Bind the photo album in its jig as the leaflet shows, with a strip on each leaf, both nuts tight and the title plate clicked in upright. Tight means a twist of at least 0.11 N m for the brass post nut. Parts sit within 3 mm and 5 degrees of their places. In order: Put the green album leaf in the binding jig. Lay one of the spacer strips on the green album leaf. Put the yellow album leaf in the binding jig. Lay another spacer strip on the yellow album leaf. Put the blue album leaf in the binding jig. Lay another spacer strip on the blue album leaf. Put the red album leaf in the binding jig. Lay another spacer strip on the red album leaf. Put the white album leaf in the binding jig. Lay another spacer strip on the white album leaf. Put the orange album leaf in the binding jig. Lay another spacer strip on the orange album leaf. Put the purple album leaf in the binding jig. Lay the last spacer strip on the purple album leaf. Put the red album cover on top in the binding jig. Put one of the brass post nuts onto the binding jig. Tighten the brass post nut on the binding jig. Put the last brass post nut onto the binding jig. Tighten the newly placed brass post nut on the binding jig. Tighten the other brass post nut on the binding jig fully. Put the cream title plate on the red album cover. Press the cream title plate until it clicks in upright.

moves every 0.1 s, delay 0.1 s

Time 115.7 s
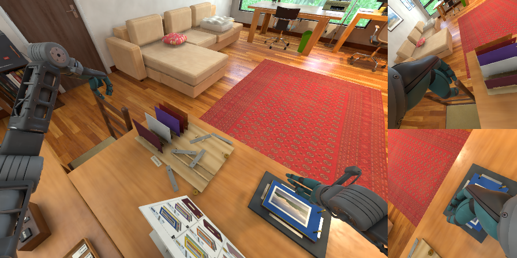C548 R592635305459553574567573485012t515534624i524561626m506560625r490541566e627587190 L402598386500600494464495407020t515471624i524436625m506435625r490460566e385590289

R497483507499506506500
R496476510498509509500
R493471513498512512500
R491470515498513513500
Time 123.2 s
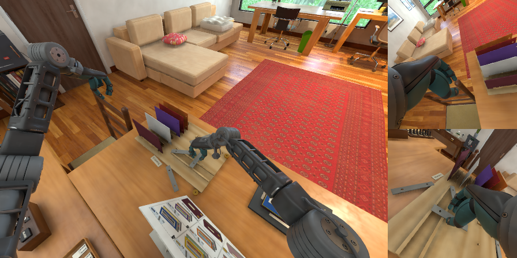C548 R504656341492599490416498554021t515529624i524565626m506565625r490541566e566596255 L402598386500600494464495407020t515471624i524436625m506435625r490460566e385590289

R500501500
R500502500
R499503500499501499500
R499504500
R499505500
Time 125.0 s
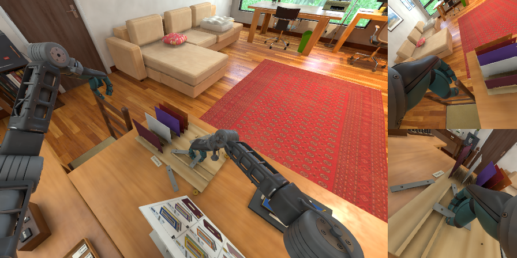C548 R504660341492599489416500555021t515529624i524565626m506565625r490541566e564597255 L402598386500600494464495407020t515471624i524436625m506435625r490460566e385590289

Ri500494500m500495500
Rt501500500i500493500m500499500
Rt501504499i499497499m500498499
Rt501507498i499496498m500496498r500500497
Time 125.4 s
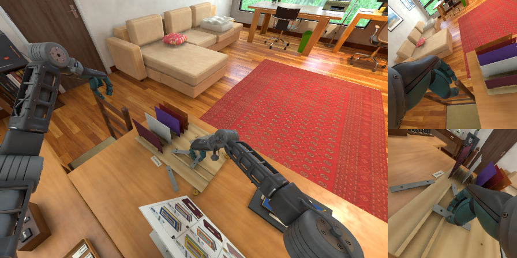C548 R504659341492599489416499555012t515533625i525559626m506561626r490541566e564597255 L402598386500600494464495407020t515471624i524436625m506435625r490460566e385590289

Rt501510497i499496498m500495498
Rt500507498r500500497
Rt500507498i499497499r500500497
Rr500500497
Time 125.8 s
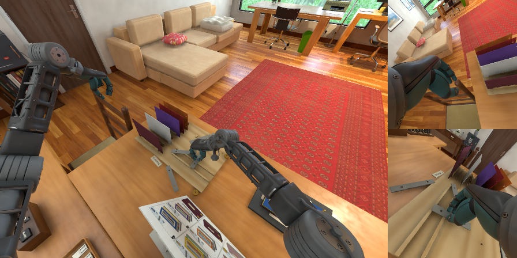C548 R504659341492599489416499555007t515536624i524556625m506560625r490541563e564597255 L402598386500600494464495407020t515471624i524436625m506435625r490460566e385590289

Rr500500497
Rr500500497
R501500500
R501498500r500501497
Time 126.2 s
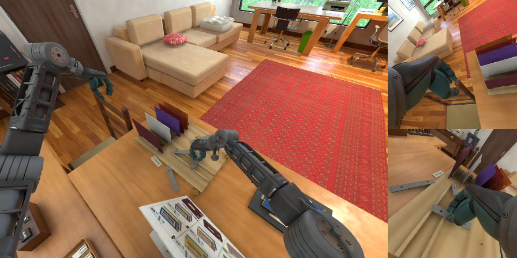C548 R504659341492599489416499555007t515536624i523556625m506560625r490541559e564597255 L402598386500600494464495407020t515471624i524436625m506435625r490460566e385590289

R500494500
R501489499
R505485497r500501499
R512484492
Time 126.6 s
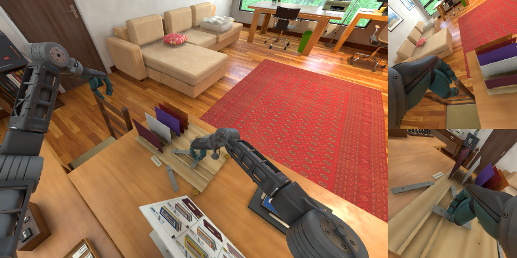C548 R504656341493599489416500555005t515537624i523554624m507560625r490542557e566596255 L402598386500600494464495407020t515471624i524436625m506435625r490460566e385590289

R523485486501500499500
R532487479501501499500 L502501500
R540489474 L507502501500501500500
R544491471500501500500 L514505503500502500500
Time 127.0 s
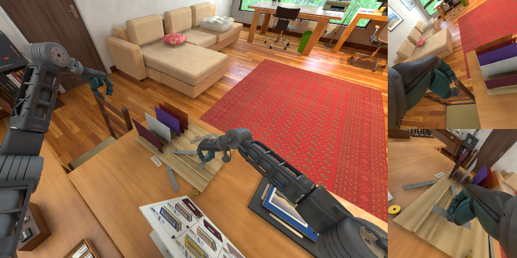C548 R514650334494599491417500555005t515537624i523554624m507560625r490542556e580593251 L403598386500600494464495407020t515471624i524436625m506435625r490460566e385590289

R546492470500501499500 L525509507500504500500
R546492470501501499500 L535513510500505500500
R547492471501501499500 L544516512500506500500
R547492471 L549517513500507500500
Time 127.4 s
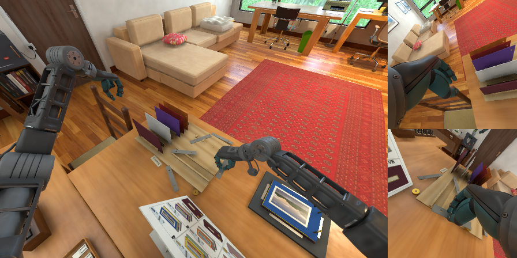C548 R534647322495600493418500557005t515537624i523554624m507560625r490542556e600591239 L414602390500600494459495409020t515471624i524436625m506435625r490460566e390592291

R546492470500501500500 L552518513500507500500
R546493470501501499500 L552518513500507500500
R546493470501501499500 L551518513500507500500
R545492470500501499500 L550519514501507500500
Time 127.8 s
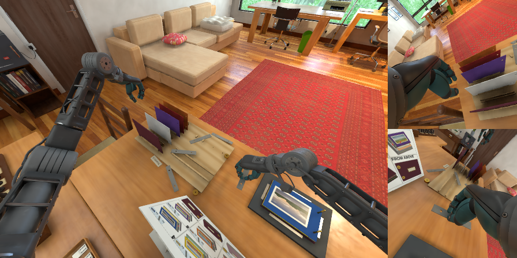C548 R553644309496600495419500558005t515537624i523554624m507560625r490542556e614589223 L436610395499600494449494414020t515471624i524436625m506435625r490460566e402594297

R546492471500501499500 L551518514501507500500
R546492470501501499500 L549518513500507500500
R546492470 L545515512500506500500
R546492470500501500500 L537513510500505500500
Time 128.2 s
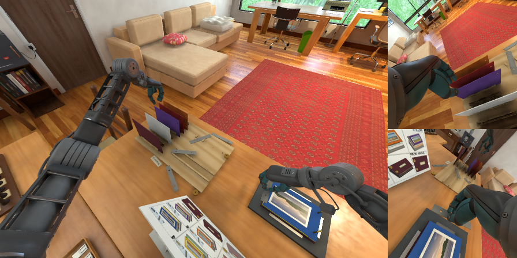C548 R572640297497600497420500559005t515537624i523554624m507560625r490542556e623587205 L457617400499600494441494420020t515471624i524436625m506435625r490460566e417592301

R546493470500502499500 L525508507501504500500
R546492470501502499500 L514505504
R545492470501501499500
R544493471 L501501500
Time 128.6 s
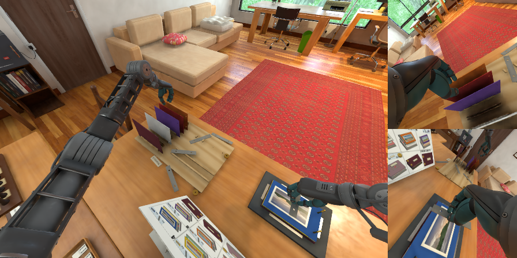C548 R592637284498600498421500561005t515537624i523554624m507560625r490542556e628583187 L467620403498600495437495422020t515471624i524436625m506435625r490460566e427589303

R541496473501501499500
R535500477 L500500500
R526504483
R516508490
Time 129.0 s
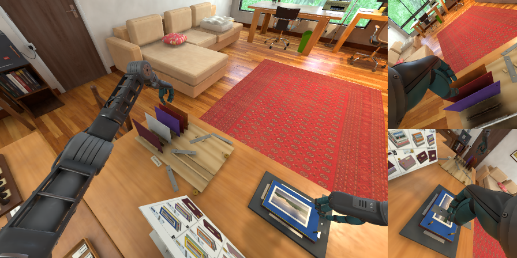C548 R608636274499600500422500562005t515537624i523554624m507560625r490542556e628580174 L467621403498600495437495422020t515471624i524436625m506435625r490460566e427589304

R507508496
R502507499
hold
hold
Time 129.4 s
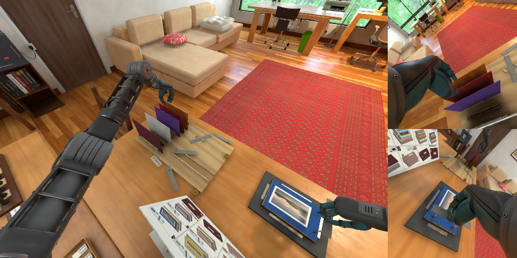C548 R611638272499600499421500562005t515537624i523554624m507560625r490542556e628580172 L467621403498600495437495422020t515471624i524436625m506435625r490460566e427589303

hold
R500502499500502500500
R500505498499503500500
R500509498498503501500
R500512498498503501500
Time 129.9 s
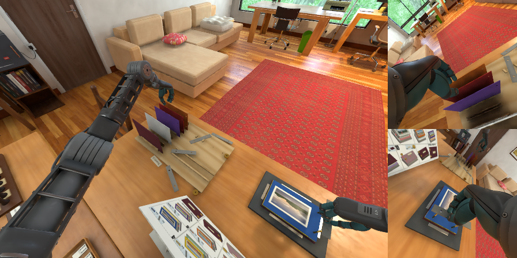C548 R611639271499600499423500564005t515537624i523554624m507560625r490542556e628580171 L467621403498600495437495422020t515471624i524436625m506435625r490460566e427589303

R500510499499502501500
R500506499
R500503500
hold
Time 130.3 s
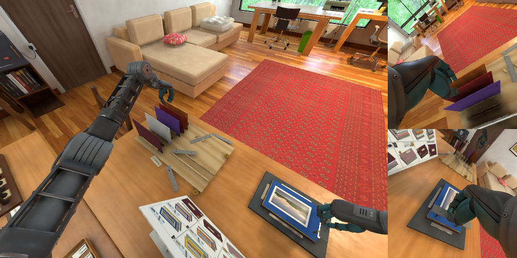C548 R611643271498600497425500566005t515537624i523554624m507560625r490542556e628581172 L467621403498600495437495422020t515471624i524436625m506435625r490460566e427589303

hold
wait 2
R500501501
hold
R500502501499501501500
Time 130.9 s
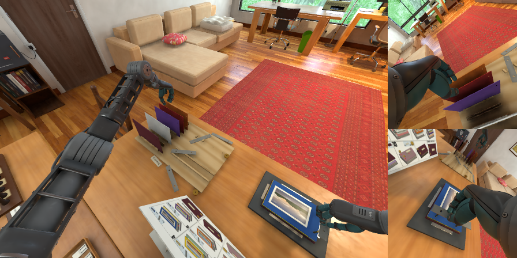C548 R611644271498600497425500566005t515537624i523554624m507560625r490542556e628581172 L467621403498600495437495422020t515471624i524436625m506435625r490460566e427589303

R501504500
R501505500
R500505500
R499505500
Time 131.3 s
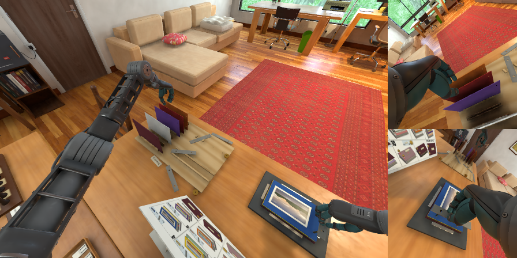C548 R611645271497600496425500566005t515537624i523554624m507560625r490542556e628581172 L467621403498600495437495422020t515471624i524436625m506435625r490460566e427589303

R500504500
R500503500
hold
hold
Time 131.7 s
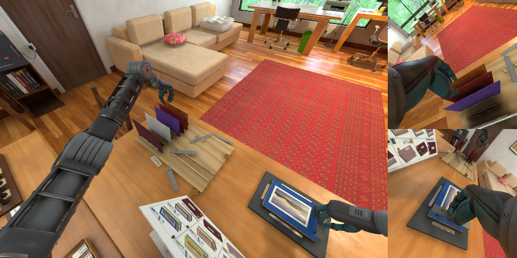C548 R611647271497600496425500566005t515537624i523554624m507561626r490542556e628582173 L467621403498600495437495422020t515471624i524436625m506435625r490460566e427589303

hold
R500502500
R500505500
R500510500
R500514500
